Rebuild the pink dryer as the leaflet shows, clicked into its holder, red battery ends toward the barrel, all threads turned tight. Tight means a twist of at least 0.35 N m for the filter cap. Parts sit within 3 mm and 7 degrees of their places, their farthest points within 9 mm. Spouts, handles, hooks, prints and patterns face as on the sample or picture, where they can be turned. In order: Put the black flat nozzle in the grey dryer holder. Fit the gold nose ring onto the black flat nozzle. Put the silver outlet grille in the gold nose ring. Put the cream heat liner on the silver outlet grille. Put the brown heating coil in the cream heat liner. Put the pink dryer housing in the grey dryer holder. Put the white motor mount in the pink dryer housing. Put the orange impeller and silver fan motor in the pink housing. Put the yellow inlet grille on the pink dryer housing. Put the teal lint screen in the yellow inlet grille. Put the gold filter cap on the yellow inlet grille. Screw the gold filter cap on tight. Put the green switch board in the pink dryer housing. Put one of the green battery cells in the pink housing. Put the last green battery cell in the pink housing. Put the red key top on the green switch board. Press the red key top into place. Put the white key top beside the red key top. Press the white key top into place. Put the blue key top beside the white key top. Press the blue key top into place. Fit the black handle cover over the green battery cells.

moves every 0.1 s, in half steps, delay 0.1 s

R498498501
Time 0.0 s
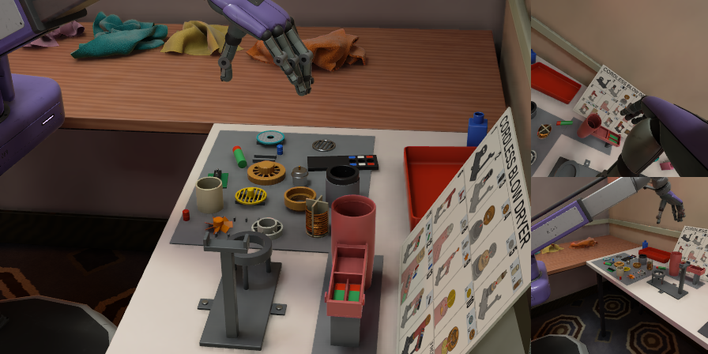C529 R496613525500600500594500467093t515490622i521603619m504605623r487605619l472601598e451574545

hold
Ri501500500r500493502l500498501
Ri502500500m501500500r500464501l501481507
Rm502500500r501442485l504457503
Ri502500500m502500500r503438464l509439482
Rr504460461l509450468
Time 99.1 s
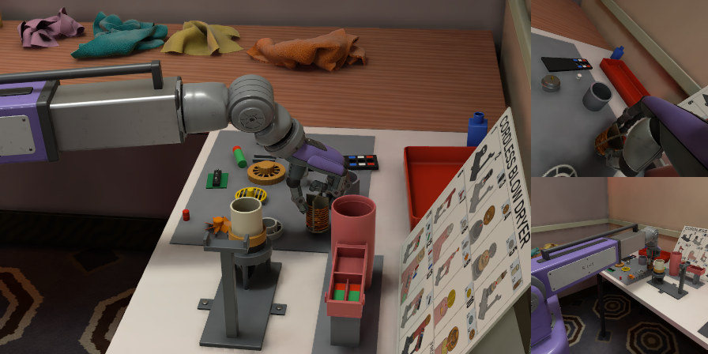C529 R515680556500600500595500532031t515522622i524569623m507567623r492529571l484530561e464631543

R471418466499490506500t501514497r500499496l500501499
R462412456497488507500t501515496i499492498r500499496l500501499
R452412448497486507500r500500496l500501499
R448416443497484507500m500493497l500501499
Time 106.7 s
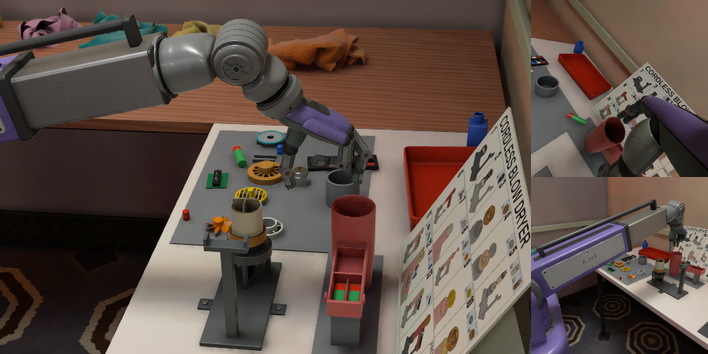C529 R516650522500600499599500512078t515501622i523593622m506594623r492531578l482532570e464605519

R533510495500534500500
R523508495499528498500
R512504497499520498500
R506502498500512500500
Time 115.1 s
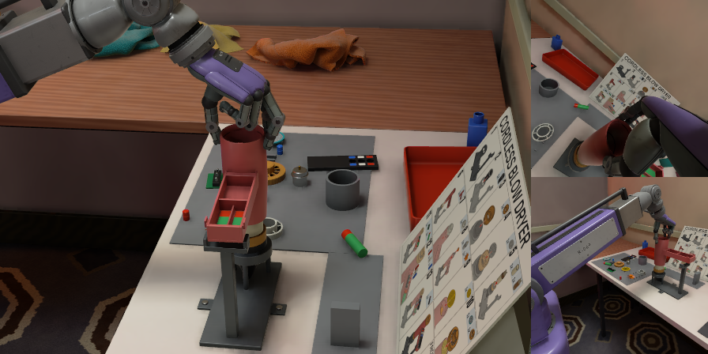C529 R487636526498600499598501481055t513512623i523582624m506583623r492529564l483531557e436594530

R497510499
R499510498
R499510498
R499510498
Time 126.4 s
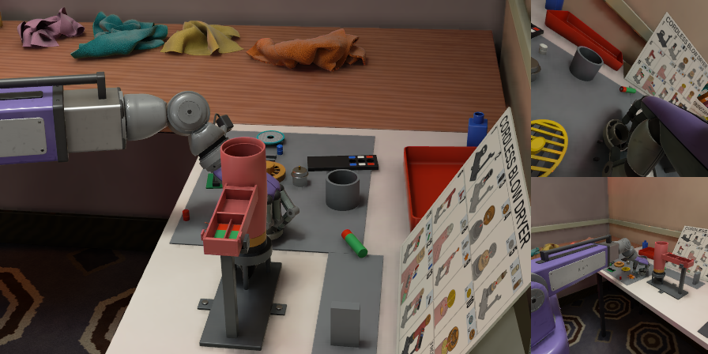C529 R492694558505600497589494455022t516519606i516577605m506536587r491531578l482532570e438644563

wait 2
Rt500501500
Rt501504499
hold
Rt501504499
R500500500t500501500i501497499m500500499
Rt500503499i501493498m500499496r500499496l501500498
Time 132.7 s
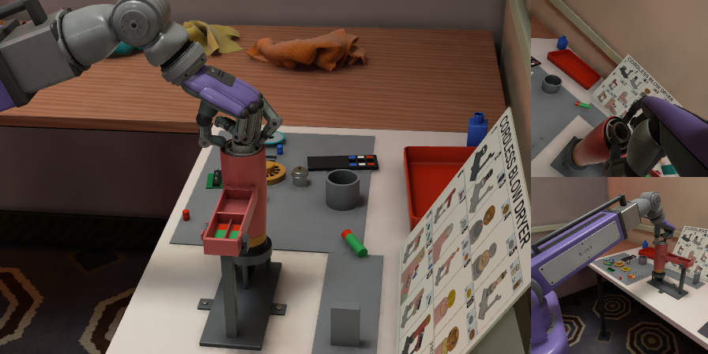C529 R485640525503600498599497487018t517522605i517576605m507533570r493529563l483531556e432599528

Rt500499501i500501500r499500500
Rt500498501i500501500r500500499
Rt500497502i500502500r500500499
hold
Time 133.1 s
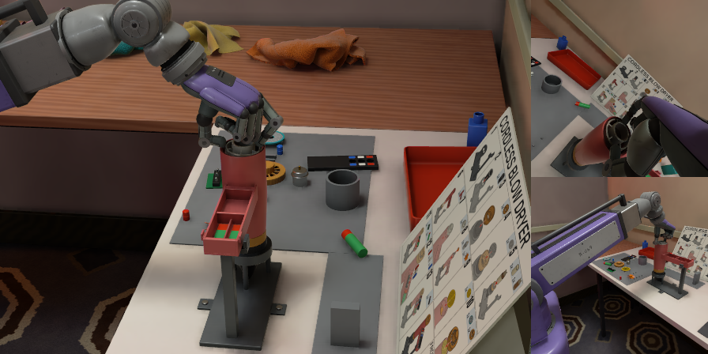C529 R485640525503600498599497487018t517521605i517577605m507533570r492529564l483531556e432599528

Rt500496502i500501500
hold
Rt499496502
R496498498
Rt499495502
hold
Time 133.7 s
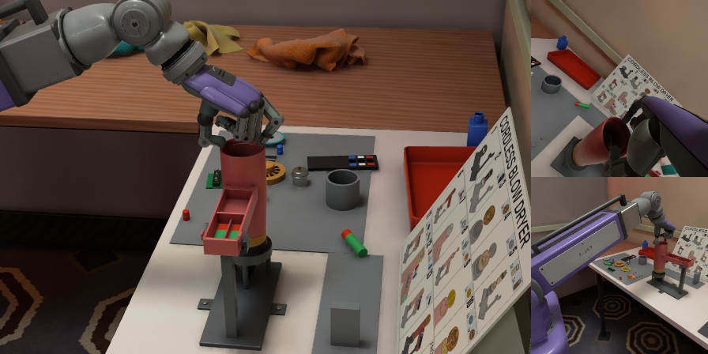C529 R485639524503600498599497487021t517519606i517578605m507533570r492529564l483531556e432599528

hold
R499490498
R497480499
R497474499t500499500m500500503r500500502l500500502
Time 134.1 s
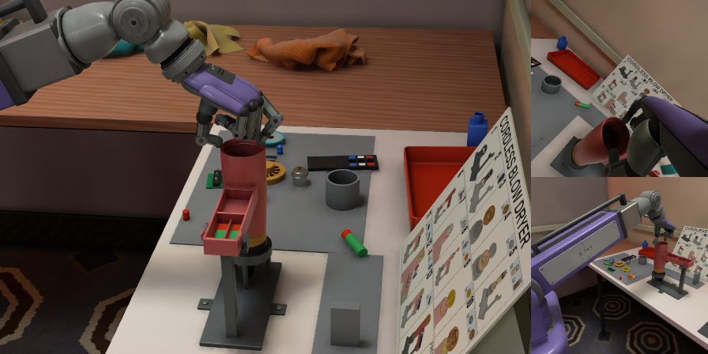C529 R485638524503600498599497487024t516517607i517578605m507533570r492529564l483531556e432598528

R499474498t500501499m500501508r500500503l500499505
R499482498t500502499m500502509r499501509l500500509
Rt500502499i499500500m500502509l500500506
Rm499502508l501500506
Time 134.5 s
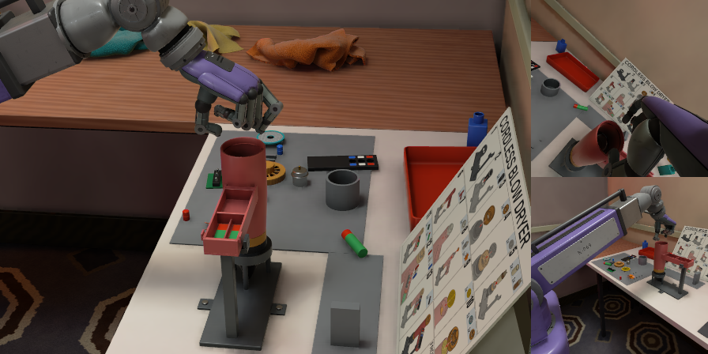C529 R485635524503600498599497487024t516517607i517578605m507534578r492529570l482530562e432595528

Rm499502507r500501503l500502507
Rr500501503
Rt500499501i500501502m500501504l500502504
Rt501495506i500507508m500505508
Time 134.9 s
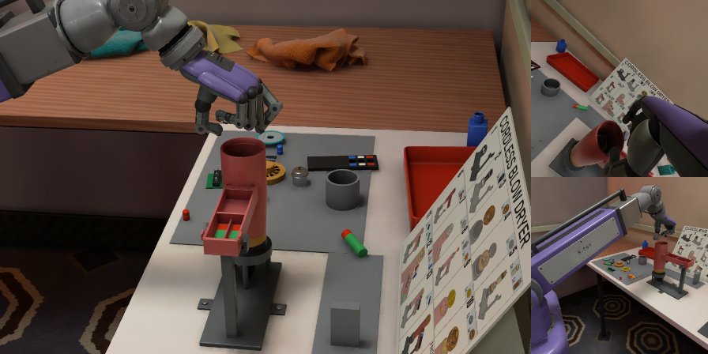C529 R485634524503600498599497487024t516518606i516578605m506536586r492531576l482532569e432595528

Rt502486512i503516513m499519527
Rt500478514i504522512m499548535r500500501
Rt497477510i505518506m500558528l500500501
Rt499486504i506509501m501548513
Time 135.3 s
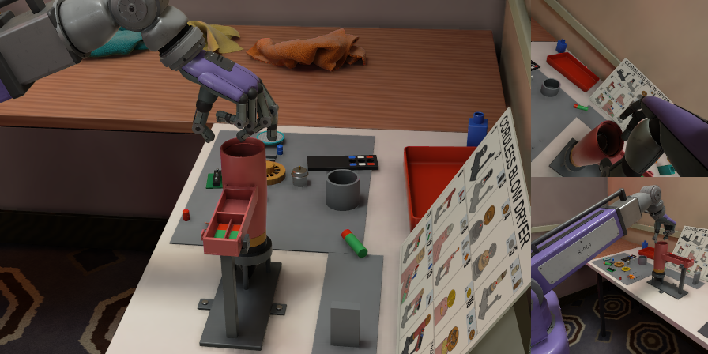C529 R485635524503600498599497487076t517497622i520600620m505577622r492531577l482532570e432595528

Rt501492500i504503499m501529501
Rt500497500
hold
R501498504500502500500t498505500i500498501m501496500
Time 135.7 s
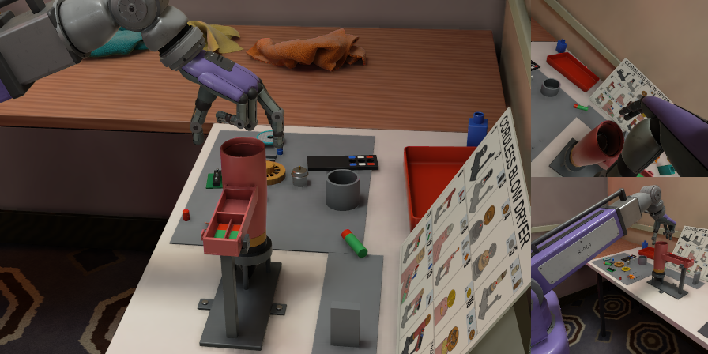C529 R485635524503600498599497487093t516490622i524603619m506605623r492531578l481532570e432595528

R503498515500506500500t499509500i500494502m500492500
R505498530500512500500t500511500i500491503m500489500
R505500544500520500500t500511500i500492503m500489500
R502506558503526501500t500511500i500494502m500489500
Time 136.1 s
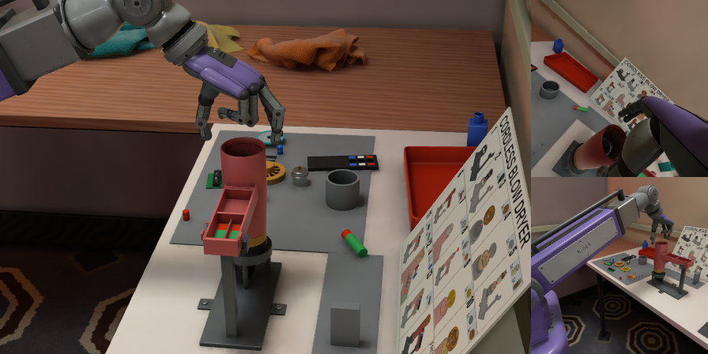C529 R486634529503600497598497481082t515499622i524597621m506596623r492531578l481532570e433594532

R497514572503530501500t500511500i500494501m500488500
R485526579503534501500t500509500i500492501m500488500
R473540582501536502500t500507500i500490501m500488500
R465554578501534502500t500505500i500489500m500489500
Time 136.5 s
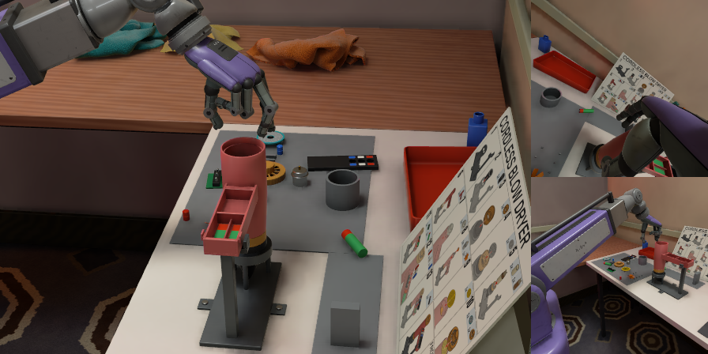C529 R485639543502600498592498460058t515511622i524588623m506582623r492531578l481532570e434597547

R461566571503530501500t500505500i500489500m500489500
R459578558503526501500t500505500i500490500m500495500
R460588548503522501500t500506500i500490500m500495500
R466592536501516502500t500507500i500495500m500496500
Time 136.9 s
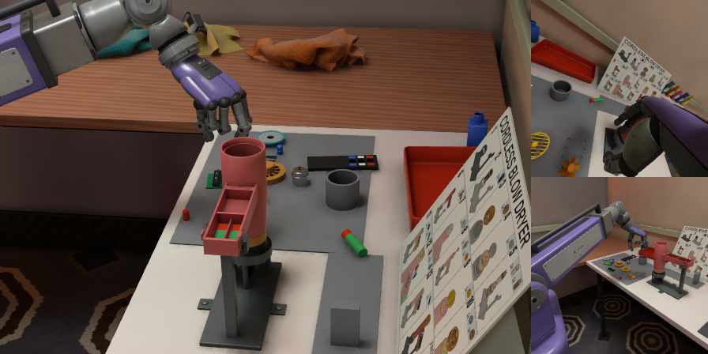C529 R477653557501600499582499443040t515518622i524575623m506571623r492531578l481532570e429608563

R474592526501512502500t500507500i500494500
R482586517501508502500t499504500i500496500
R489576509t499505500
R493560504500502500500t500504499i500497500m500498500
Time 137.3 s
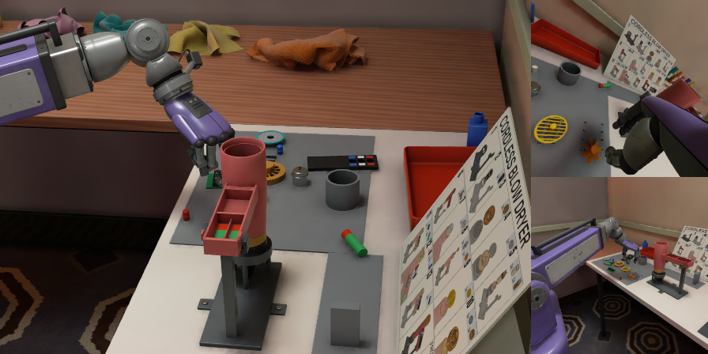C529 R473673562500600500577500436027t515525623i523567623m506567623r492531578l481532570e425626570

R496546501t501511497i500495499m500495498r500500497l501500498
R497528499t500502500i501500500m500501500r500501500l501501501
R499512498i500501500m500502500r500500501
hold
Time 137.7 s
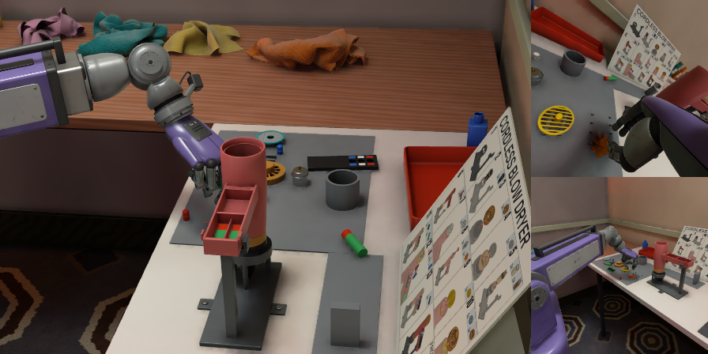C529 R472680562500600499577499436019t515531621i524565623m506565622r492531577l482532569e424631570

Rl500500501
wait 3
R499498498502502499500
hold
hold
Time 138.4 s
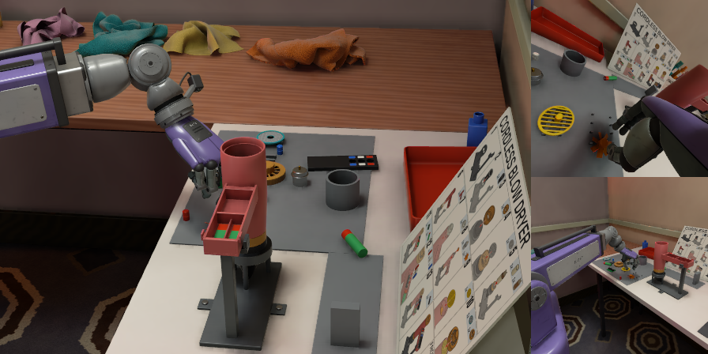C529 R472680562500600500576500435023t515529622i524566623m506567623r492531579l482532571e424631570

R500514500
R500528500
R498534501
R497532499
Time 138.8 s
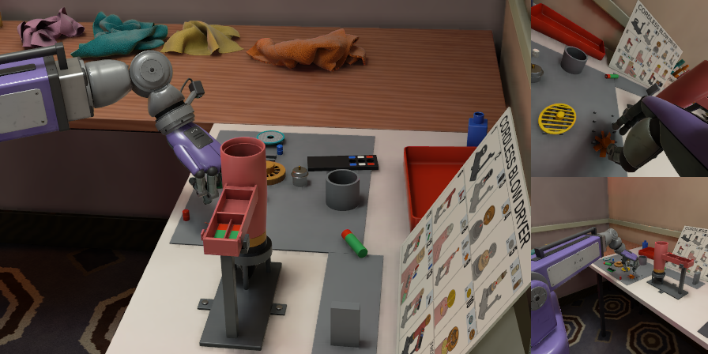C529 R473683563500600500576500435023t515529622i524566623m506567623r492531579l482532571e424633570

R499530498
R499526498
R499520498
R500512500
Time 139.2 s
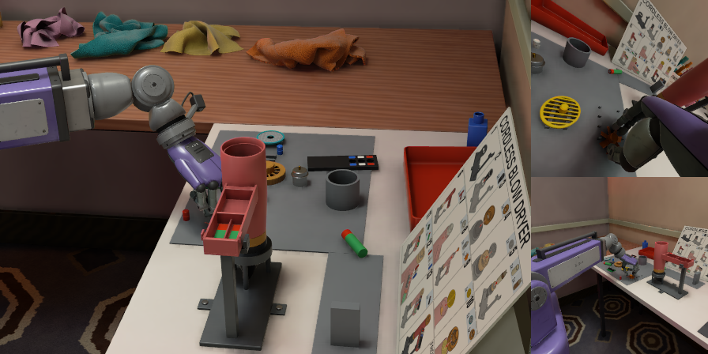C529 R472689563500600500576500435023t515529622i524566623m506567623r492531579l482532571e424638570

R500506500
hold
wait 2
Rt500505500i500497500m500497500
Rt500506500i500495500m500495500
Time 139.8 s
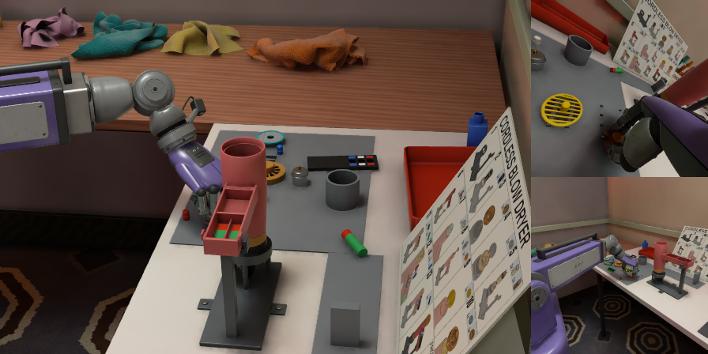C529 R473691563501600500576500435023t515529622i524566623m506567623r492531579l482532571e425640570

Ri500495499
Rt500505500i500495499m500495500
Rt500505499m500501500
Rt500506499i500498500m500501500
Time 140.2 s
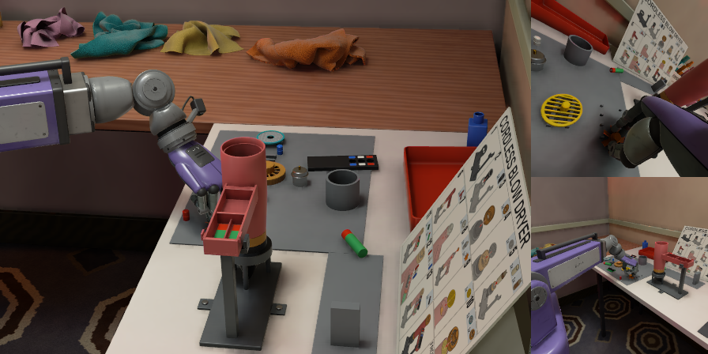C529 R473691563501600500576500435013t515534623i524561622m506563623r492531579l482532571e425640570

Rt500503498i500502500m500497499
Rt501507497i499499500m500493498r500500497l501500499
Rt501512495i499496499m500491497r500499496l502499496
Rt501513495i499494498m500491497r500499496
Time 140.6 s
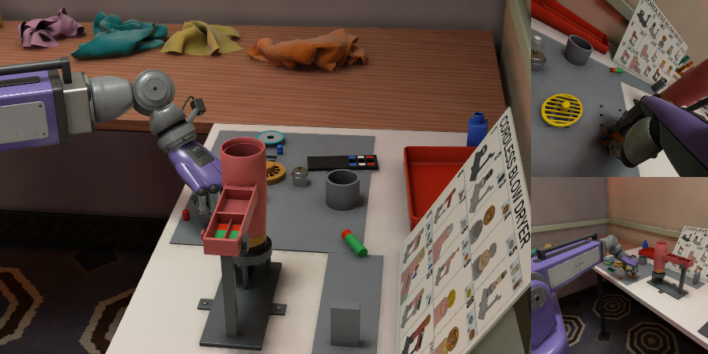C529 R473691563501600500576500435011t515535622i523562623m506562623r492531578l482532570e425640570

Rr500499496l502499496
R499500498r500499496l502499496
Rm499492497r500499496l501499496
Rr500499496l501499496
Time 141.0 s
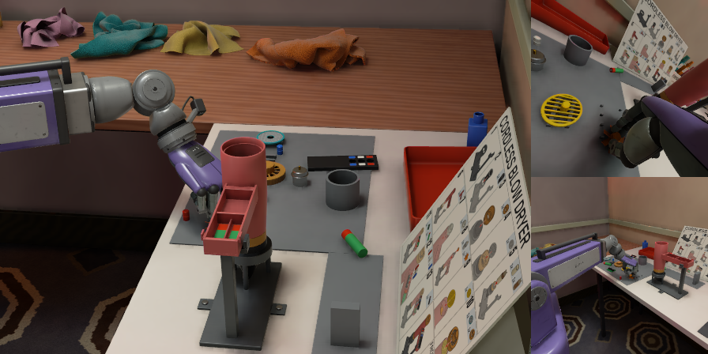C529 R473691563501600500576500435010t515536622i523561622m507562623r492530574l483531565e425640570

Rr500499496l501499496
Rr500499496l501500497
Rr500499496
R499490498r500499496l500501499
R499474498
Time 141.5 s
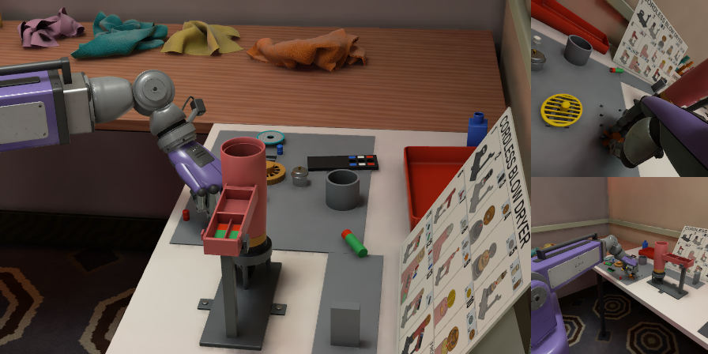C529 R473691563501600500576500435010t515536622i523561622m506562623r492528569l484530560e425640570

R512458507r500500496l500501499
R530450521
R554452539
R574454554
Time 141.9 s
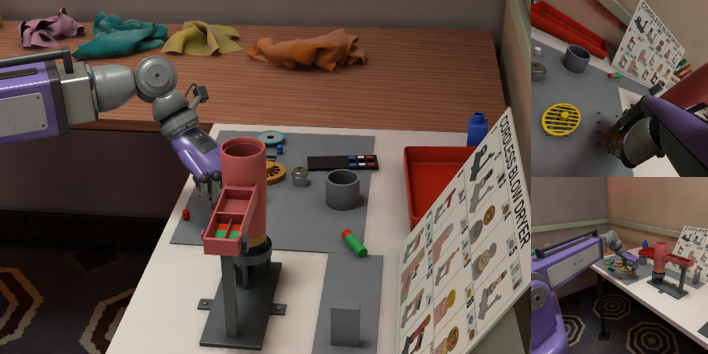C529 R475684564500600500576500435010t515536622i523561622m506562623r492528566l483531558e427635572

R583460565
R587466570
R583470572
R578472576
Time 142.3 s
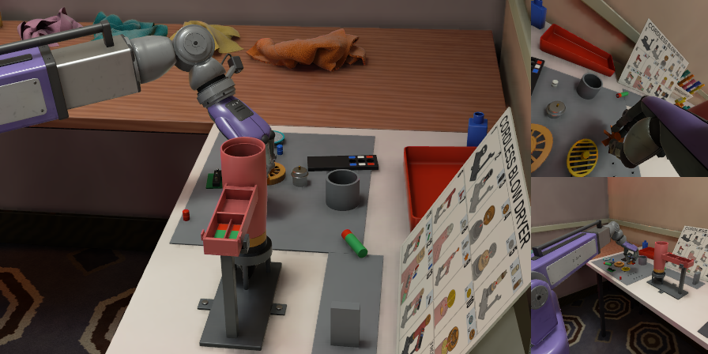C529 R493676579500600500576500435010t515536622i523561622m506562623r492528565l483531557e448627586

R564474573
R551478567
R534484552
R522488541
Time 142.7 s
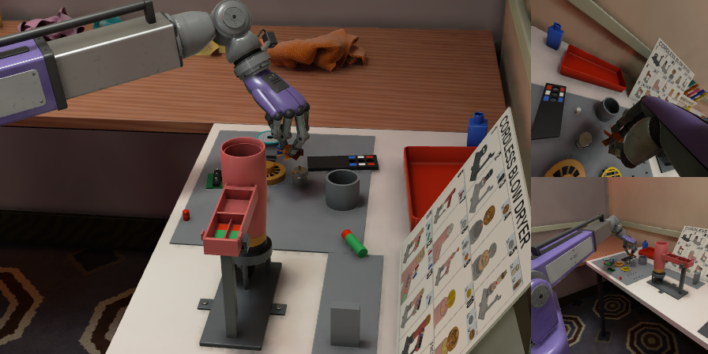C529 R505672591500600500576500435010t515536622i523561622m506562623r492528565l483531557e458624596

R511492524t500511496m500491496r499501498l500500499
hold
hold
hold
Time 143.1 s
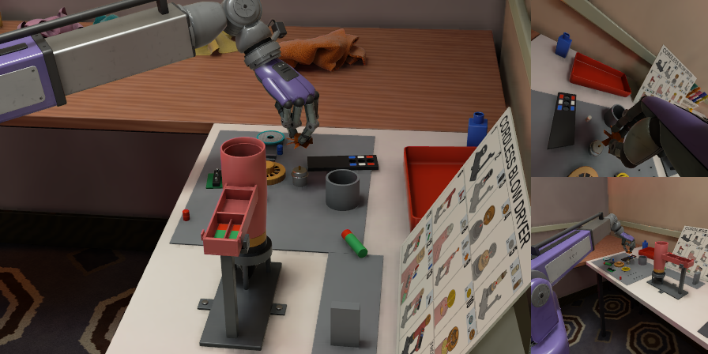C529 R508670597500600500576500435010t515536622i523560622m507561623r492529564l483531556e461622602

R499498498
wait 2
R498514501498502497500
R498530501494502494500
R497540502493500493500
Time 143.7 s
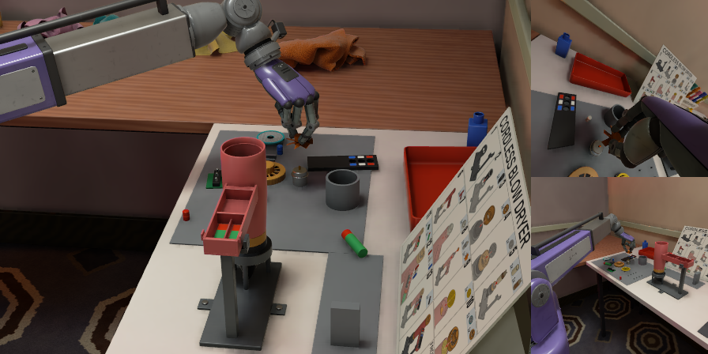C529 R508671597501600500576499435010t515536622i523560622m507561623r492529564l483531556e461623602

R497538502493500493500
R498532501
R500524500
R499512498
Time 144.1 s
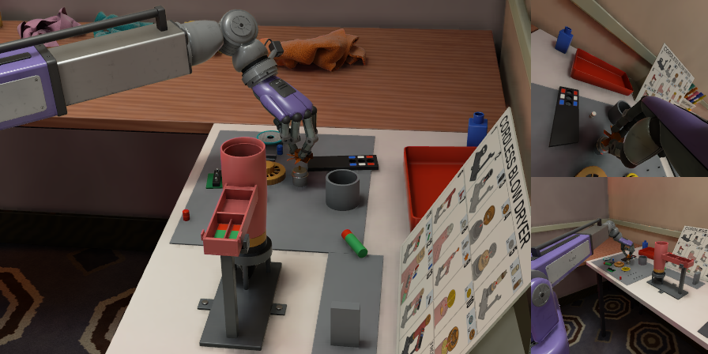C529 R508680598505600495576493435010t515536622i523560622m507561623r492529564l483531556e459633604

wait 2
R499498498
hold
R499500498
R499502498
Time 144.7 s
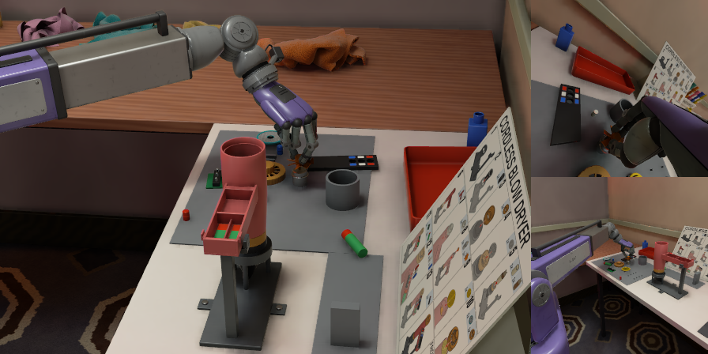C529 R508681598505600495575493435010t515536622i523560622m507561623r492529564l483531556e459633604

R499506498
R499508498
R499508498
R499504498
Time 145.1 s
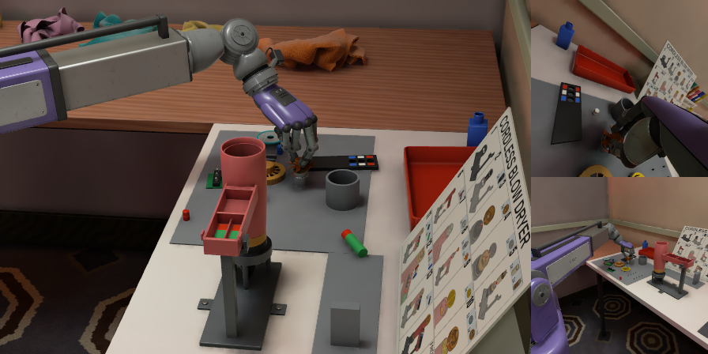C529 R508683598505600495575493435010t515536622i523560622m507561623r492529564l483531556e459634604

hold
R499498498
hold
hold
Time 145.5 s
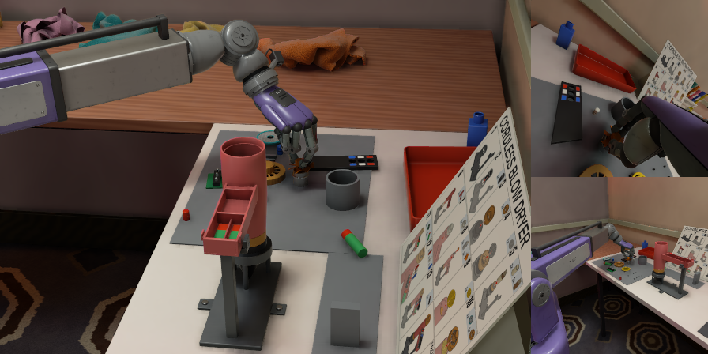C529 R508683597505600495575493435010t515536622i523560622m507561623r492529564l483531556e459635604

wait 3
R497504499t500513496i499495499m499490496l501500501
R497510499t500514495i499494499m499489495
R499514498t501515495
R499518498i499493498m499488495r500500498
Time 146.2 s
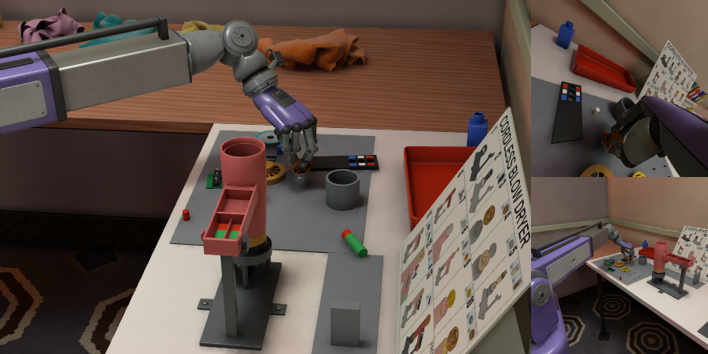C529 R508683598505600495575493435009t515537622i523560622m506562623r492529564l483531556e459635604

R499522498
R499526498t502517493i499494498m500490496
R499528498
R499526498
